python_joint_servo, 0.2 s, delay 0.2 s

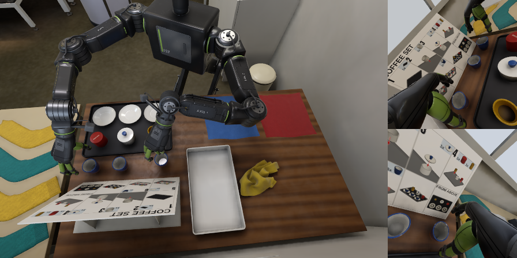R joints 91 21 -87 59 -111 61 -146, 690 -121 125, 0 0 -100, 99 14 0, 87, tips 15 -3 125, 23 98 126, 6 99 125, -10 40 66, -22 39 59. L joints 80 40 -71 110 55 -85 58, 519 126 132, -1 0 -100, -99 13 1, 89, tips 15 4 125, 24 -101 126, 6 -99 125, -10 -40 66, -22 -39 59. Torso joints 320. Base. Camera 690 359 802, -41 -18 -90, -42 91 1
right.servo_j([1.591, 0.373, -1.520, 1.035, -1.931, 1.072, -2.540])
right.gripper.move(0.087)
right.move_thumb(0.015, -0.003, 0.125)
right.move_index(0.023, 0.098, 0.126)
right.move_middle(0.006, 0.099, 0.125)
right.move_ring(-0.010, 0.040, 0.066)
right.move_little(-0.022, 0.039, 0.059)
left.servo_j([1.394, 0.702, -1.241, 1.918, 0.968, -1.484, 1.013])
left.gripper.move(0.089)
left.move_thumb(0.015, 0.004, 0.125)
left.move_index(0.024, -0.101, 0.126)
left.move_middle(0.006, -0.099, 0.125)
left.move_ring(-0.010, -0.040, 0.066)
left.move_little(-0.022, -0.039, 0.059)
torso.move(0.320)
base.move(0.000, 0.000, 0.000)

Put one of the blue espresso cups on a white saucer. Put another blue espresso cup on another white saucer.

right.servo_j([1.555, 0.341, -1.532, 0.985, -1.950, 1.025, -2.544])
right.gripper.move(0.088)
right.move_thumb(0.015, -0.005, 0.125)
right.move_middle(0.006, 0.097, 0.126)
right.move_ring(-0.010, 0.041, 0.066)
right.move_little(-0.021, 0.039, 0.060)
left.servo_j([1.351, 0.709, -1.255, 1.847, 0.920, -1.426, 0.992])
left.gripper.move(0.081)
left.move_thumb(0.015, 0.000, 0.126)
left.move_index(0.024, -0.098, 0.126)
left.move_middle(0.006, -0.097, 0.125)
left.move_little(-0.021, -0.039, 0.058)
